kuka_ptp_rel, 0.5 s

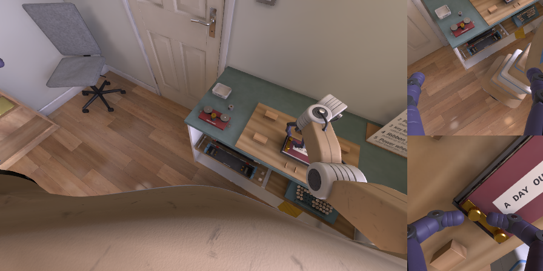R joints 30 5 -4 66 50 -99 110, 435 -356 58, -1 -1 -100, -93 -36 1, 25, tips 0 -21 130, 0 20 130. L joints 77 122 -12 140 -62 67 -164, 175 328 524, 40 -51 -76, -80 -60 -2, 126, tips 0 75 146, 0 -74 147. Torso joints 599. Base. Head 8 62. Camera 78 11 669, 46 7 -89, 15 -99 0

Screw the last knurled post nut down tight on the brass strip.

R: PTP_REL {A1 -3.61, A2 -0.33, A3 6.96, A4 5.88, A5 -27.27, A6 -0.27, A7 -40.94}
R: GRIP(24.8)
